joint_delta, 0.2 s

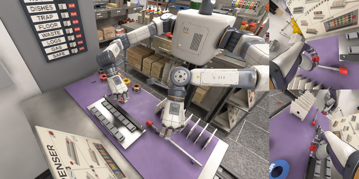R joints 69 27 -65 72 93 -71 -46, 618 -67 73, 0 0 -100, 12 99 0, 21, tips 16 28 124, 24 63 125, 6 65 125, -10 41 60, -21 40 54. L joints 94 39 -102 97 55 -83 96, 626 208 103, -1 0 -100, -84 -54 0, 21, tips 15 -28 124, 24 -63 125, 6 -64 125, -10 -43 55, -22 -42 50. Torso joints 716. Base. Camera 930 323 568, -55 -53 -65, -71 70 4

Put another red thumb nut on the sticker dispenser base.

R528505515398566410328485t501517496i499493498m500491497r500501497l500501498 L490425509444514433589485t502481494i498511496m500510496r500500500l500500500 B500500500
